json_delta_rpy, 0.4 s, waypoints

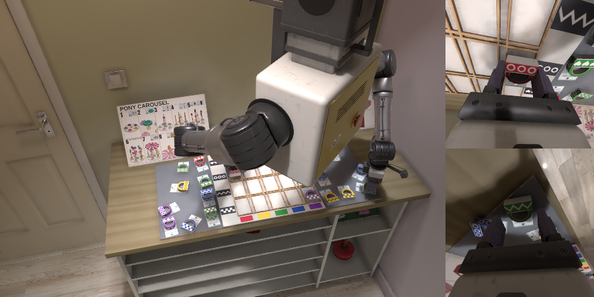R -122 -399 56, 0 0 -100, -36 93 0, 61. L 372 -109 62, 0 0 -100, 64 77 0, 50. Base. Camera -315 715 1183, 49 -54 -68, -77 -64 -5

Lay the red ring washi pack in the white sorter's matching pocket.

{"right": {"position": {"x": -0.2, "y": 0.9, "z": -13.7}, "rotation": {"roll": 0.0, "pitch": 0.0, "yaw": -0.1}}, "left": {"position": {"x": 0.5, "y": 0.8, "z": -13.1}, "rotation": {"roll": -0.3, "pitch": -0.6, "yaw": 0.0}, "grip": 0.52}, "base": {"forward": -0.1, "left": 0.2, "turn_left": 0.0}}
